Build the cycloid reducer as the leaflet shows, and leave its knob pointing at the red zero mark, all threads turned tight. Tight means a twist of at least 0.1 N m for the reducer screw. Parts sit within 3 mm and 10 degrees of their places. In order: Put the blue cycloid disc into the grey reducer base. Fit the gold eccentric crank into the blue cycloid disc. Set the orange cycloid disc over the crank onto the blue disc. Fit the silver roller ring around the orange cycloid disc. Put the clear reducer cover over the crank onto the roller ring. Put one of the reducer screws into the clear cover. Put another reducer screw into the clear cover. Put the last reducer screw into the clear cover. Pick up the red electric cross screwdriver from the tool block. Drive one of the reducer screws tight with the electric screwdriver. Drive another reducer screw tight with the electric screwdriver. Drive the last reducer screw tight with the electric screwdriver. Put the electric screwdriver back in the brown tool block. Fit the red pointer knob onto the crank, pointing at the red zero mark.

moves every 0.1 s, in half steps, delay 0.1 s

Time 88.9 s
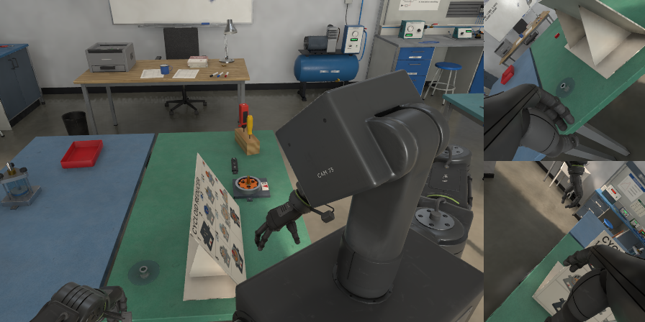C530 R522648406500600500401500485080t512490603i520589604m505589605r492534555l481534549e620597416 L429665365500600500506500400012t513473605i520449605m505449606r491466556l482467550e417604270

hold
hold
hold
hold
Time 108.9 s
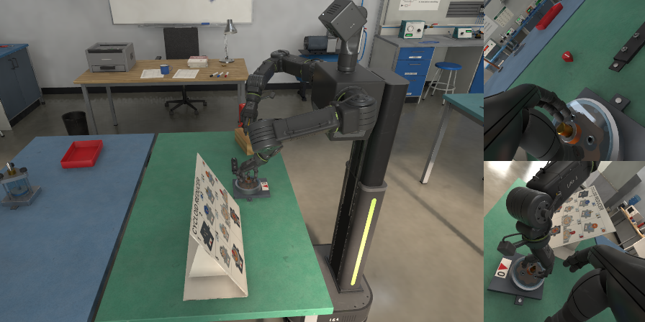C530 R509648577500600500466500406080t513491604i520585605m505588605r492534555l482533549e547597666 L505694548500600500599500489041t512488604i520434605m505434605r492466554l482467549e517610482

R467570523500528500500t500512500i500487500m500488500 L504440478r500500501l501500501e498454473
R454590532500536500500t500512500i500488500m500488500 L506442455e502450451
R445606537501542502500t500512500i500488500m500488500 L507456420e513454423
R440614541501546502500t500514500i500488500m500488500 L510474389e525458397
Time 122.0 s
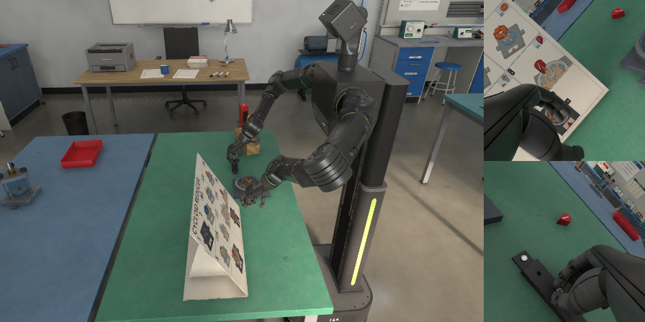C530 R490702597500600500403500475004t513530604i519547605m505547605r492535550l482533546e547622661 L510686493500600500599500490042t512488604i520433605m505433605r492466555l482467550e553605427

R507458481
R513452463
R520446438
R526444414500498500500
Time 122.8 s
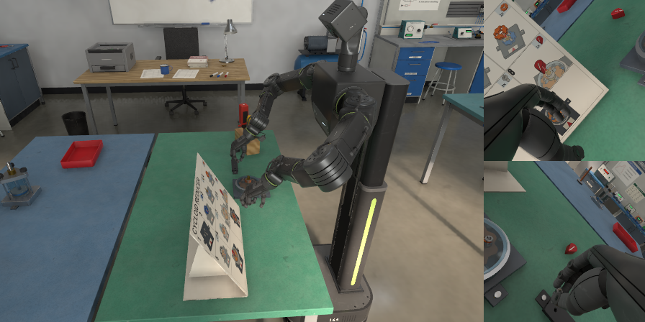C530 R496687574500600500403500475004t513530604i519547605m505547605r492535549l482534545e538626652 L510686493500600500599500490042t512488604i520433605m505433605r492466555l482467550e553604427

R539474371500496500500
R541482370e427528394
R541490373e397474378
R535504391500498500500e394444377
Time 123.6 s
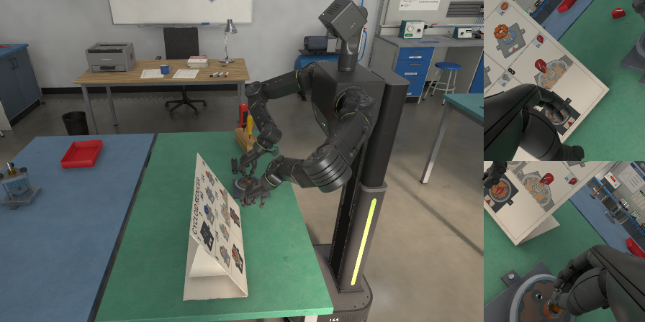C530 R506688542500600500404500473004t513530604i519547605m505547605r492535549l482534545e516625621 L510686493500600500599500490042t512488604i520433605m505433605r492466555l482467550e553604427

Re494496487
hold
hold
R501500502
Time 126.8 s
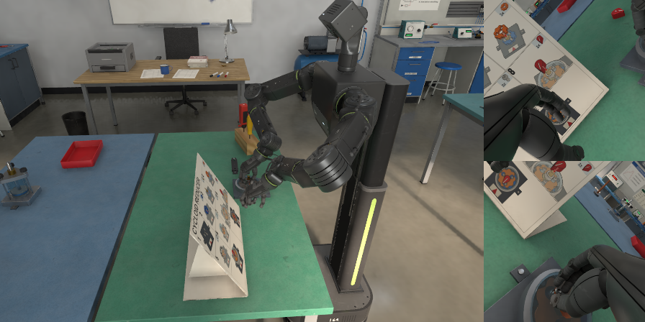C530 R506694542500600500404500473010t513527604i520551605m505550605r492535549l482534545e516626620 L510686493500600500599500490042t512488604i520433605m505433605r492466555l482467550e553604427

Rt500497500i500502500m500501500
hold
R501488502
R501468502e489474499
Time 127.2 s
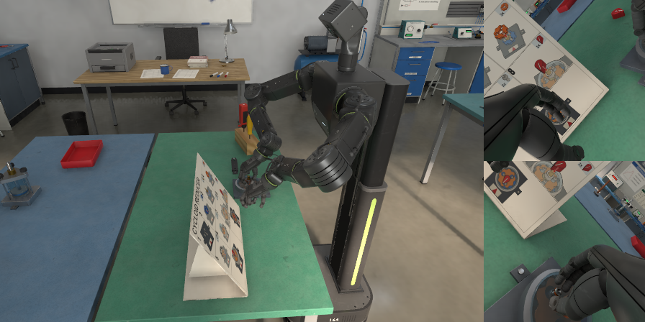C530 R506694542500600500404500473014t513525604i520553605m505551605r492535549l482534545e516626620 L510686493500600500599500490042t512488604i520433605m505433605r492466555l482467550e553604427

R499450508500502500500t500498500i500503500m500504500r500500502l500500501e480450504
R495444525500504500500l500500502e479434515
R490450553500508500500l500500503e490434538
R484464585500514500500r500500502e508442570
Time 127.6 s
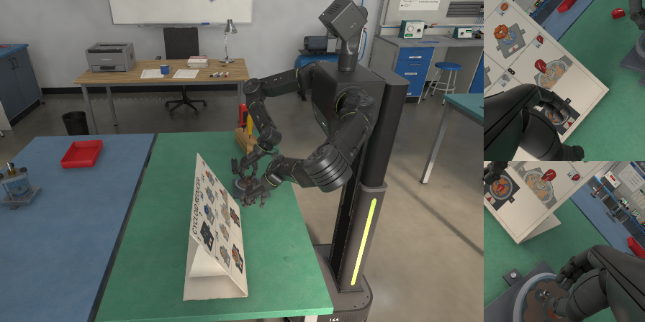C530 R506688544500600500404500474019t512523604i520555605m505554605r492535551l482534546e514621620 L510686493500600500599500490042t512488604i520433605m505433605r492466555l482467550e553604427

R476478610500518500500e527456593
R474490626500520500500m500501500l500500501e543466605
R472500630500520500500r500500502e554470609
R472506630500520500500
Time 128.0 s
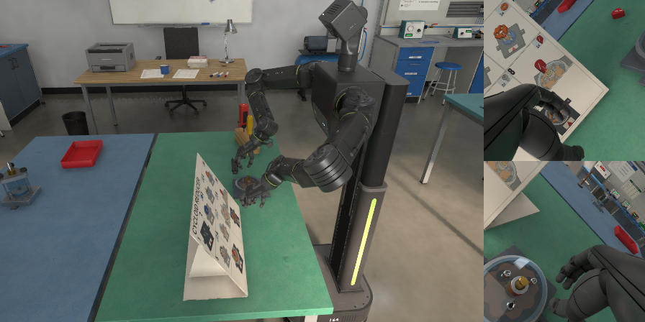C530 R501684563500600500401500484020t512523604i520556605m505556605r492535553l482534548e519611638 L510686493500600500599500490042t512488604i520433605m505433605r492466555l482467550e553604427

R472510630500520500500
R473516631502520499500r500499502l501499502
R472520630503520500500
R472526630501520502500l500499501
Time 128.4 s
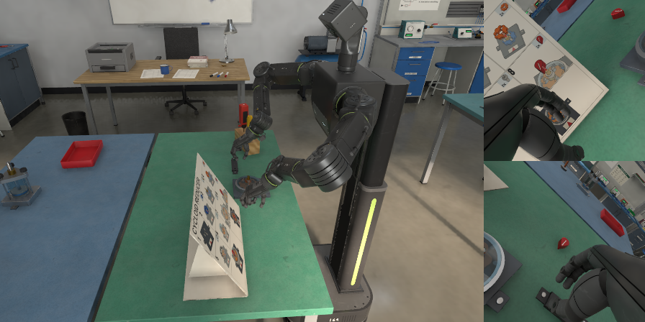C530 R496686584500600500400500495020t512523604i520556605m505556605r492534555l482533550e531609653 L510686493500600500599500490042t512488604i520433605m505433605r492466555l482467550e553604427

R472530624501520502500
R476534616500520500500
R480536599500518500500
R484536577500514500500
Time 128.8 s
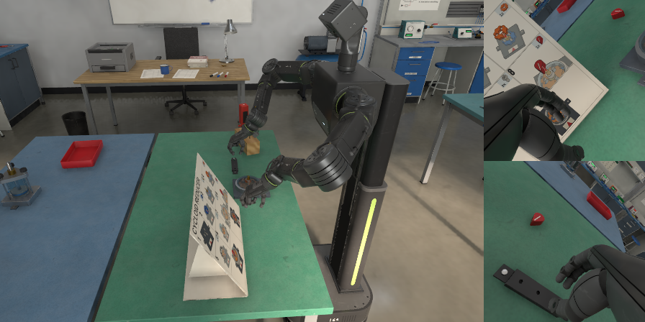C530 R492692603500600500400500506020t512523604i520556605m505556605r492534556l482533550e541608661 L510686493500600500599500490042t512488604i520433605m505433605r492466555l482467550e553604427

R489528552501510502500
R495516528
hold
hold
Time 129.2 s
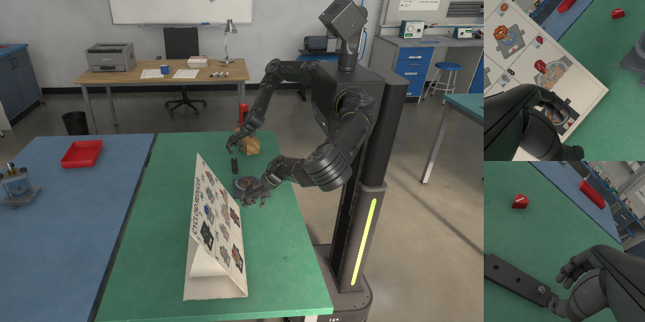C530 R490695609500600500400500510020t512523604i520556605m505556605r492534556l482533550e543608662 L510686493500600500599500490042t512488604i520433605m505433605r492466555l482467550e553604427

hold
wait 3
R502498496e492494497
hold
hold
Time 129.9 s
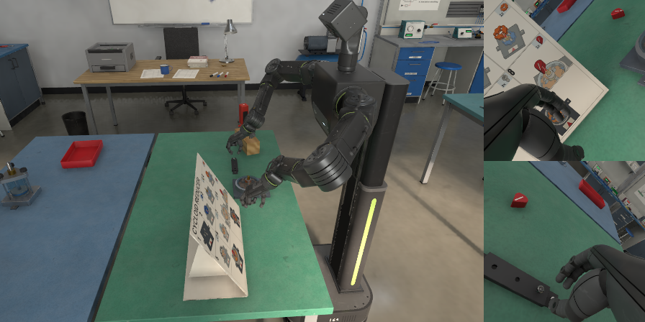C530 R490695609500600500401500510020t512523604i520556605m505556605r492534556l482533550e543608662 L510686493500600500599500490042t512488604i520433605m505433605r492466555l482467550e553604427

hold
hold
R501510492
R500520482
R499528477
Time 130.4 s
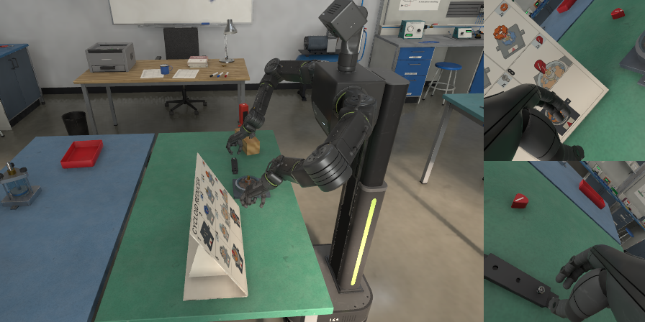C530 R490696609500600500401500510020t512523604i520556605m505556605r492534556l482533550e541609661 L510686493500600500599500490042t512488604i520433605m505433605r492466555l482467550e553604427

R499528480
R501526489
R503524495
R503516497
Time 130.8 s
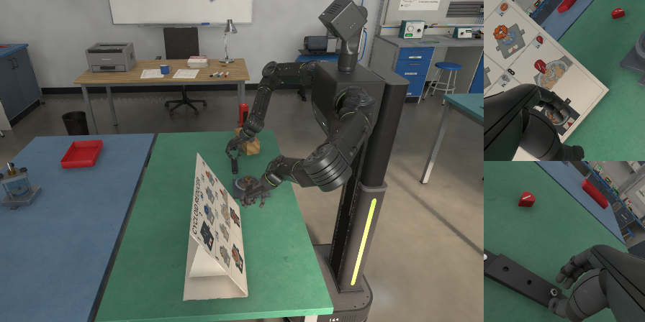C530 R490701606500600500401500510020t512523604i520556605m505556605r492534556l482533550e538612659 L510686493500600500599500490042t512488604i520433605m505433605r492466555l482467550e553604427

hold
hold
Rt500502500i500498500m500498500
Rt500504500i500496500m500496500
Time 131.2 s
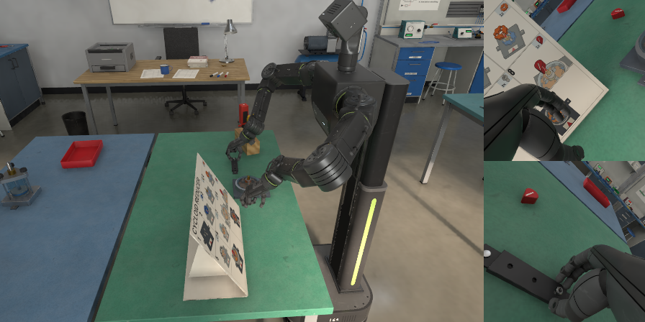C530 R490702605500600500401500510020t512523604i520556605m505556605r492534556l482533550e538613658 L510686493500600500599500490042t512488604i520433605m505433605r492466555l482467550e553604427

hold
Rt500503500i500496500m500496500
Rt500503500i500496500m500496500
Rt500503500i500496500m500496500
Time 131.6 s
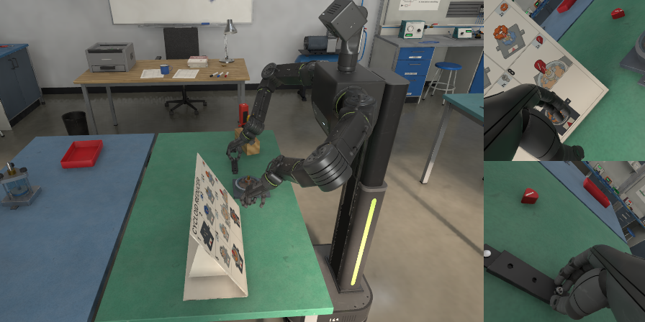C530 R490702605500600500401500510011t513527604i520551605m505551605r492534556l482533550e538613658 L510686493500600500599500490042t512488604i520433605m505433605r492466555l482467550e553604427

Rt500503500i500496500m500496500
Rt500503500
Rt500502500i500499500m500499500
Rt500505499i500498499m500498499r500500498l501500498
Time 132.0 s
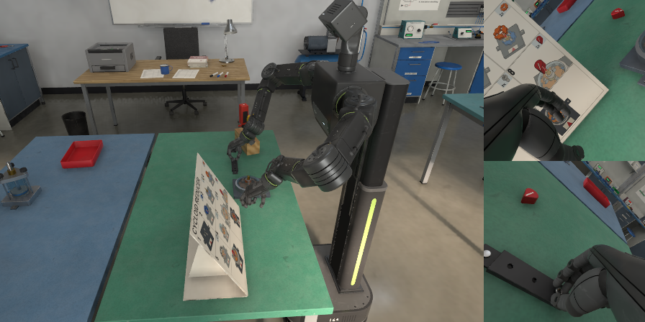C530 R490702605500600500401500510006t513529604i520548605m505548605r492534556l482533550e538613658 L510686493500600500599500490042t512488604i520433605m505433605r492466555l482467550e553604427

hold
Rt500506498i499496499m500497499r500500497
Rl500500498
Rm500497499r500500498
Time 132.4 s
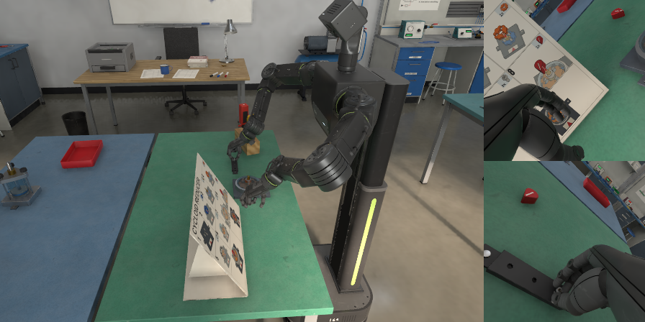C530 R490702605500600500401500510004t512531604i520547605m505547605r492534553l482533548e538613658 L510686493500600500599500490042t512488604i520433605m505433605r492466555l482467550e553604427

Rt501504499r500500498l500500498
Rr500500498l500501498
hold
R503492500
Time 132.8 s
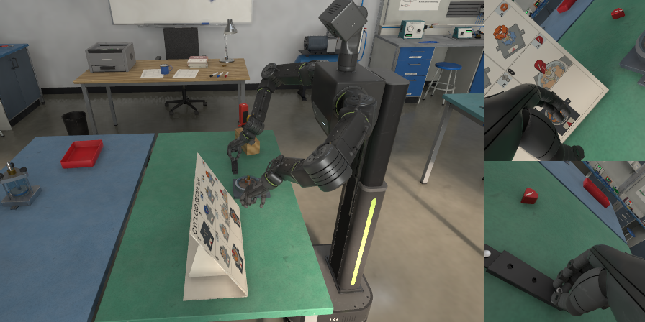C530 R490702605500600500401500510004t513530604i520547605m505547605r492534551l482533546e538613658 L510686493500600500599500490042t512488604i520433605m505433605r492466555l482467550e553604427

R503480500r499501499
R503472497500496500500
R503472495500488500500
R505474488500478500500
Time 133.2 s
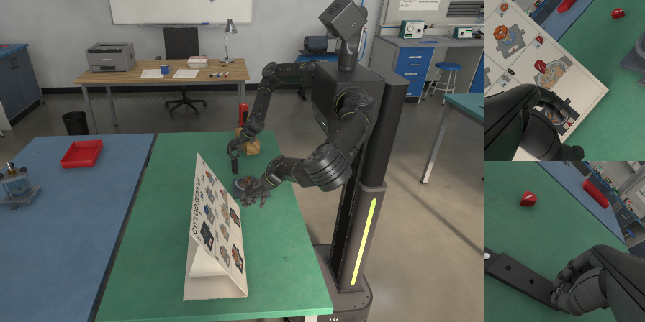C530 R490700605500600500400500509004t513530604i520547605m505547605r491535550l482534545e539611659 L510686493500600500599500490042t512488604i520433605m505433605r492466555l482467550e553604427

R508474482500468500500
R512472477500460500500e506476510
R512472471500454500500e506476510
R514472470500452500500e502476506
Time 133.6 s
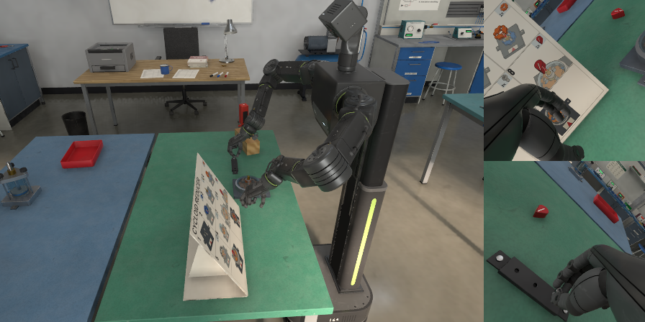C530 R491695602500600500401500488004t513530604i520547605m505547605r491535550l482534545e541608661 L510686493500600500599500490042t512488604i520433605m505433605r492466555l482467550e553604427

R514476467499450498500e502478506
R515476466499450498500
R517480464500450500500
R515480463500450500500e497488500
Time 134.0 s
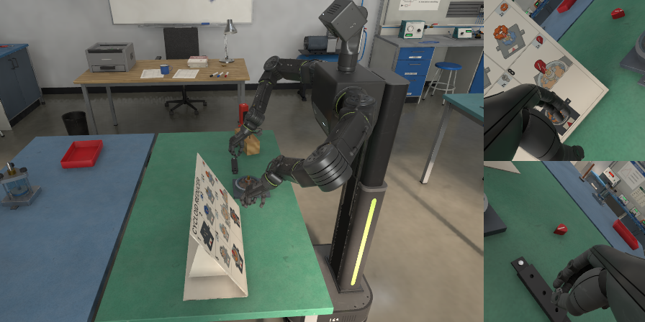C530 R493692597500600500406500465004t513530604i520547605m505547605r491535550l482534545e541605662 L510686493500600500599500490042t512488604i520433605m505433605r492466555l482467550e553604427

R515482463500450500500e496492498
R514482461498450501500e493488498
R515482463498450501500e489490494
R517484462499450498500e484488490
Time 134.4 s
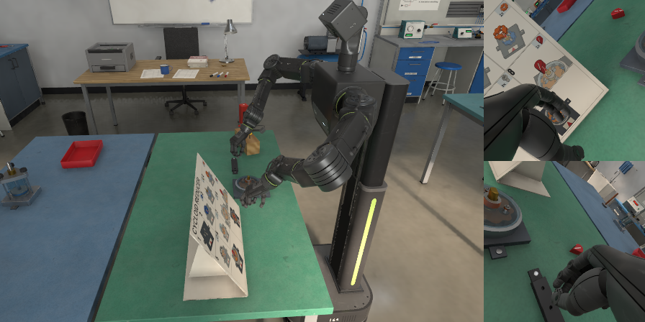C530 R495689591500600500422500438004t513530604i520547605m505547605r491535550l482534545e540603662 L510686493500600500599500490042t512488604i520433605m505433605r492466555l482467550e553604427

R517486459499450498500e477486486
R517486459499450498500e470480481
R516488460500450500500e466478476
R517488462500450500500e460474469
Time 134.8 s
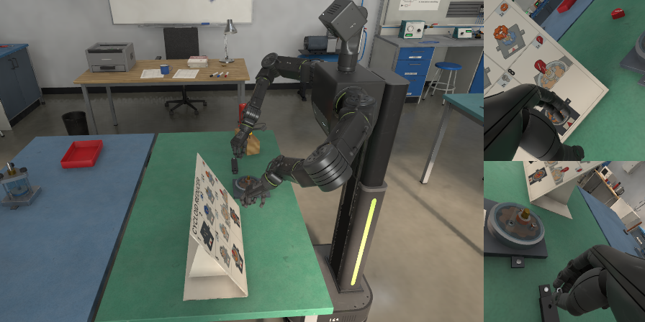C530 R498687585500600500439500421004t513530604i520547605m505547605r491535550l482534545e538601660 L510686493500600500599500490042t512488604i520433605m505433605r492466555l482467550e553604427

R517488462500450500500e456464467
R517488459500450500500e448458458
R517490459500450500500e443452446 Le498500501
R516490460500450500500e445452442
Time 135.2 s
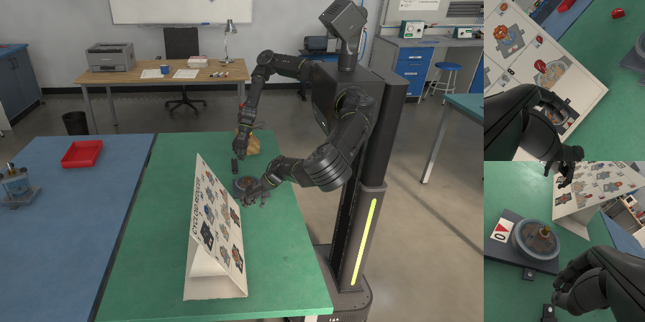C530 R500685578500600500467500406004t513530604i520547605m505547605r491535550l482534545e529594653 L510686493500600500599500490042t512488604i520433605m505433605r492466555l482467550e553604427

R516492460500452500500e458476454
R516492460500452500500e478510477
R517492459500450500500e491540489
R520494459499448498500e495554494
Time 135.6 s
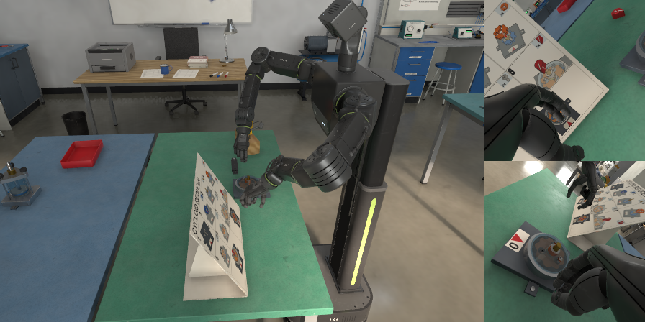C530 R502684571500600501493501400004t513530604i520547605m505547605r491535550l482534545e524593648 L510686493500600500599500490042t512488604i520433605m505433605r492466555l482467550e553604427

R520494459497448500500e490550485
R520494459497450500500e486538481
R520496459497450500500
R517496459500450500500
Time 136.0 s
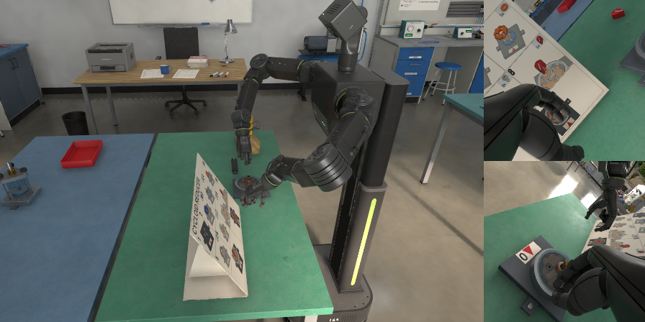C530 R505683565500600500521500402004t513530604i520547605m505547605r491535550l482534545e522600645 L510686493500600500599500490042t512488604i520433605m505433605r492466555l482467550e553604427

R517498459500450500500
R517498459500450500500
R519502460500452500500
R519504460498452501500
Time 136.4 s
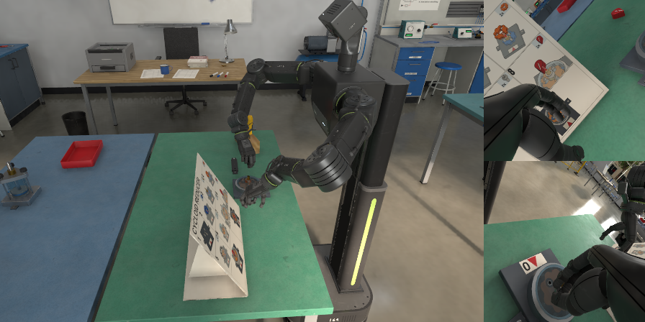C530 R507683559500600500544500410004t513530604i520547605m505547605r491535550l482534545e519603640 L510686493500600500599500490042t512488604i520433605m505433605r492466555l482467550e553604427

R517506462500452500500e472518443
R515510466500456500500e476516447
R513516473500464500500e478518447
R510528481500476500500e486522459
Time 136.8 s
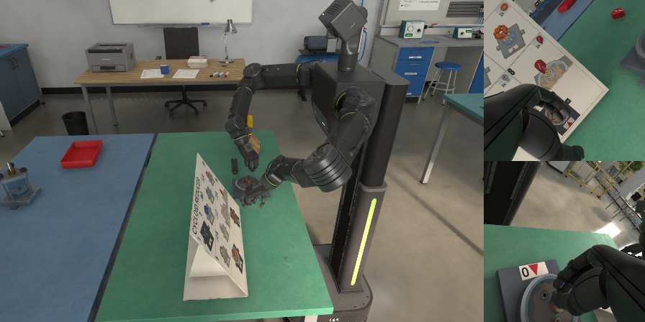C530 R510685553500600500566500425004t513530604i520547605m505547605r491535550l482534545e514606631 L510686493500600500599500490042t512488604i520433605m505433605r492466555l482467550e553604427

R505538490500486500500
R503538497
R503526500
hold
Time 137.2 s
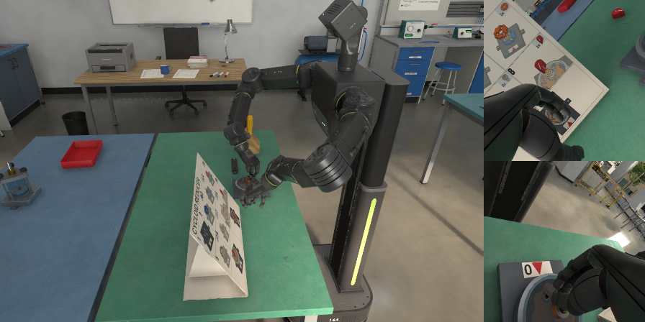C530 R510690551501600500572500430004t513530604i520547605m505547605r491535550l482534545e513610626 L510686493500600500599500490042t512488604i520433605m505433605r492466555l482467550e553604427

hold
R501500502
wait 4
R503498503
hold
hold
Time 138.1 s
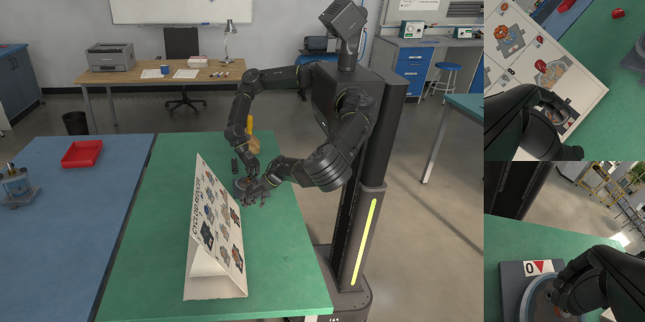C530 R510691551500600500572500430004t513530604i520547605m505547605r491535550l482534545e513611626 L510686493500600500599500490042t512488604i520433605m505433605r492466555l482467550e553604427

Rt500505498i500498499
R501500502
hold
hold
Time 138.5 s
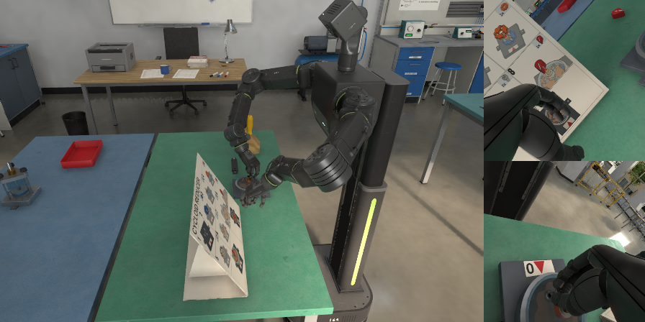C530 R510691551500600500572500430003t513531604i520547605m505547605r491535550l482534545e513611626 L510686493500600500599500490042t512488604i520433605m505433605r492466555l482467550e553604427

R501504502
R501508502
R501510502
R501510502
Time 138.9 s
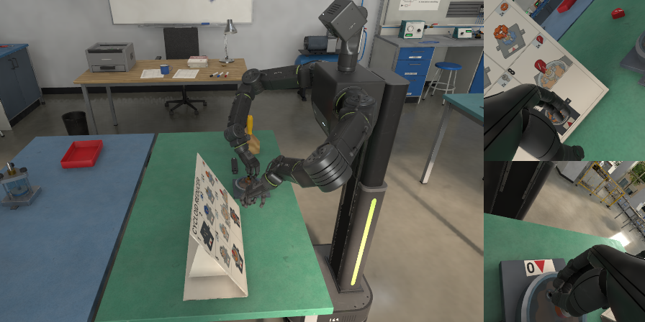C530 R510692551500600500572500430003t513531604i520547605m505547605r491535550l482534545e513611626 L510686493500600500599500490042t512488604i520433605m505433605r492466555l482467550e553604427

R503510500
R503510500
R503508500
R501508502
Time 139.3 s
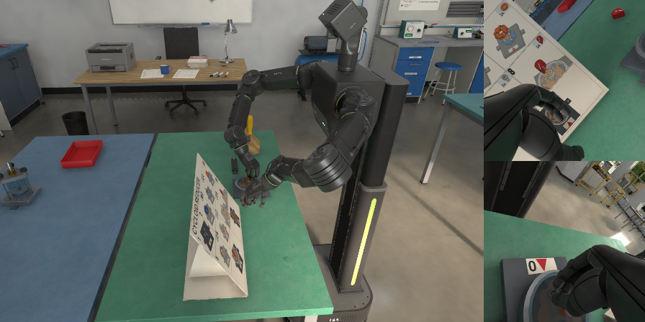C530 R510694551500600500572500430003t513531604i520547605m505547605r491535550l482534545e513613625 L510686493500600500599500490042t512488604i520433605m505433605r492466555l482467550e553604427

hold
hold
hold
Rt500502500i500499500m500499500
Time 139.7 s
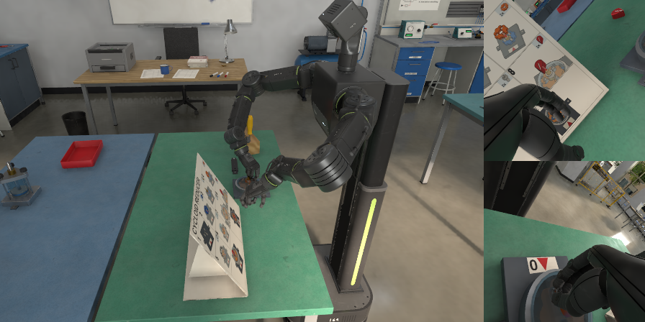C530 R510694551500600500572500430004t513530604i520547605m505547605r491535550l482534545e513613625 L510686493500600500599500490042t512488604i520433605m505433605r492466555l482467550e553604427

Rt500501500i500500501m500499500
Rt500499500i500501500m500501500
Rt500498500i500502500m500502500
Rt500498500i500503500m500503500
Rt500497500i500504500m500503500
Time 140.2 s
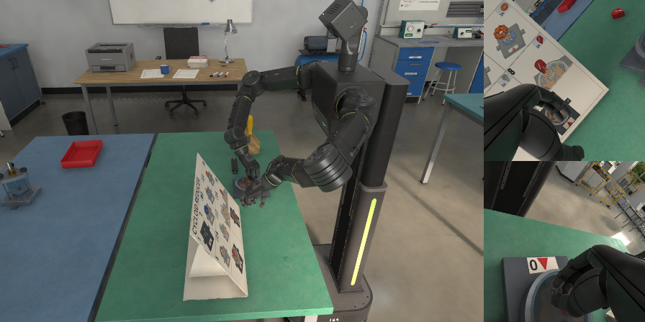C530 R510694551500600500572500430007t512529604i520548605m505549605r491535550l482534545e513613625 L510686493500600500599500490042t512488604i520433605m505433605r492466555l482467550e553604427

Rt500497500i500504500m500503500
Rt500497500i500504500m500503500
Rt500497500i500503500
Ri500503500
R503486500
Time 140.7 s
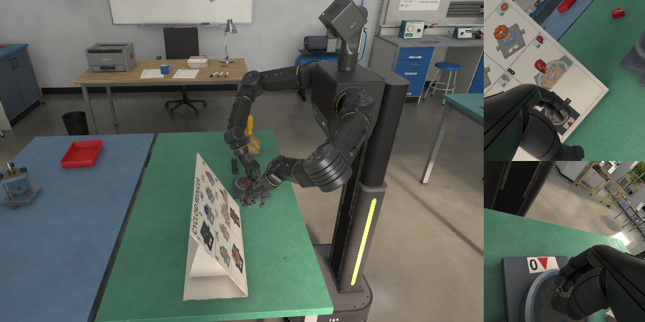C530 R510695551500600500572500430013t512526604i520552605m505551605r491535550l482534545e513613625 L510686493500600500599500490042t512488604i520433605m505433605r492466555l482467550e553604427

R503462500
R501440502t501500500m500502500r500500501l500500501e497462515
R503432503t500501500m500501500r500500502l500500502e496456514
R503442503
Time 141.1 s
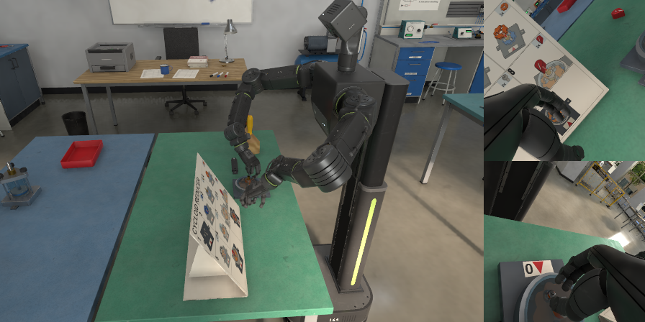C530 R510687551500600500572500430015t513525604i520553605m505553605r491535551l482534546e513608627 L510686493500600500599500490042t512488604i520433605m505433605r492466555l482467550e553604427

Rr500500502l500500502
hold
Rr500500502
Rl500500501
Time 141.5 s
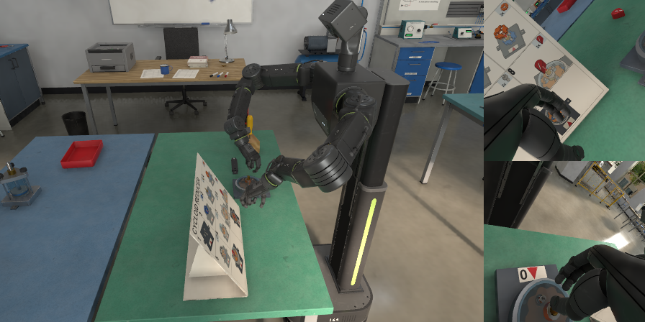C530 R510683552500600500572500430015t512526604i520553605m505553605r491535554l481534548e513606628 L510686493500600500599500490042t512488604i520433605m505433605r492466555l482467550e553604427

R503498500r500500502
Rt500500501l501500501
Rt500496502i500505502m500502501r500500502
Rt500485503i500515503m500511503r500498512l501497506
Rt500473501i499527501m499524502r499508533l501499522
Rt500469498i498527499m499528501r497536545l497518539
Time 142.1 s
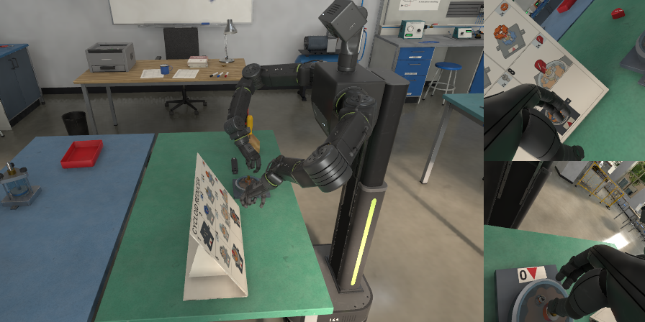C530 R510683551500600500572500430041t512513607i520568608m505564608r491532568l483530557e513606628 L510686493500600500599500490042t512488604i520433605m505433605r492466555l482467550e553604427

Rt500477496i498520497m498526498r498551535l494550533
Ri498511497r499544515l493551516
Rr500526501l495537498
Rr500512498l500513495
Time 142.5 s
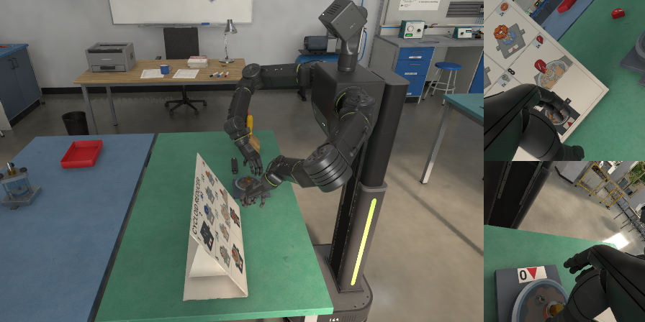C530 R510683551500600500572500430080t512491603i518588605m503588606r489581603l476578590e513606628 L510686493500600500599500490042t512488604i520433605m505433605r492466555l482467550e553604427

Rl501506497
R501498504t500508502i500497501m500498500r500498499l501500500
R500492516498508501500t500510501i500492501m500492499r500491500l500494503
R499486533498518501500i500489501m500488500r500488500l500492504
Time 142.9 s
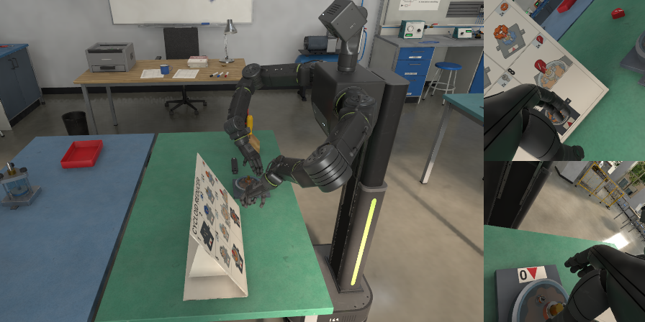C530 R510683552500600500571500430078t512495604i517586605m503587605r489585602l476584588e513605628 L510686493500600500599500490042t512488604i520433605m505433605r492466555l482467550e553604427

R498478552500530500500t500505500i500495500m500490500r500494500l500497501
R496472569500538500500t500503500i500496500r500496500l500497501
R496466580500544500500t500506501m501500500e552470587
R495464589500548500500t501512501i500494501m500499500e563464594
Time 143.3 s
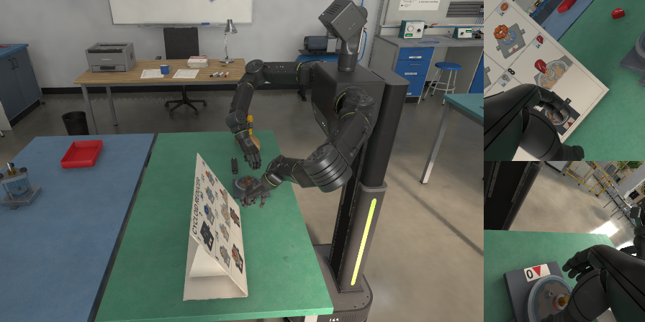C530 R509679561500600500557500418063t512502604i517578605m503577605r489578602l477576591e519602640 L510686493500600500599500490042t512488604i520433605m505433605r492466555l482467550e553604427

R495460589500548500500t500502500i501500500
R495460589500550500500t500497500i501500500l500503499
R495458586500548500500
R495460586500550500500
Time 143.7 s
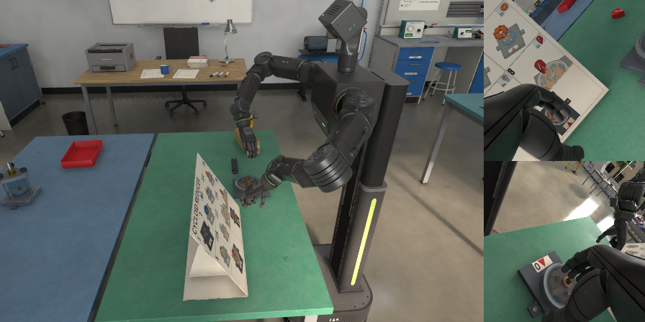C530 R508673576499600500533500405061t512503605i518577606m503577605r489577602l477577591e531597655 L510686493500600500599500490042t512488604i520433605m505433605r492466555l482467550e554605427

R496460588500548497500
R495460586500550497500e595486564
R495458586502548499500e597490557
R495458586500548500500e596494550
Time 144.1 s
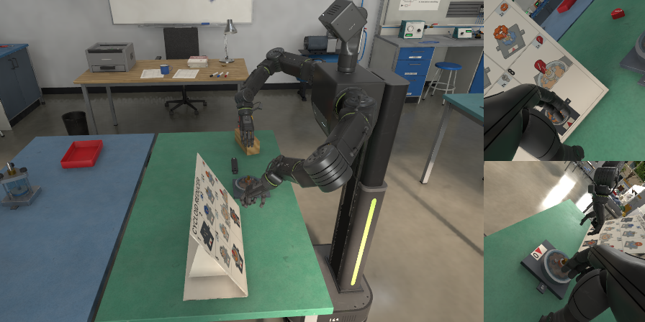C530 R507666590500600500506500400062t512502605i518577606m503577605r489577602l477578591e546595666 L510686493500600500599500490042t512488604i520433605m505433605r492466555l482467550e553604427

R495458586500548500500
R495458586500550500500
R495458586500550500500
R495460586502550499500
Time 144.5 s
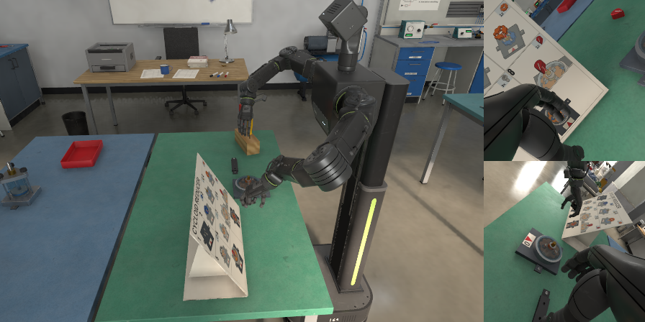C530 R506660602500600499482499402062t512502605i518577606m503577605r489577602l477578591e559595671 L510686493500600500599500490042t512488604i520433605m505433605r492466555l482467550e553604427

R495460586502550499500
R495460586502548499500
R494460587501548502500e579522506
R494462587501548502500e574524503
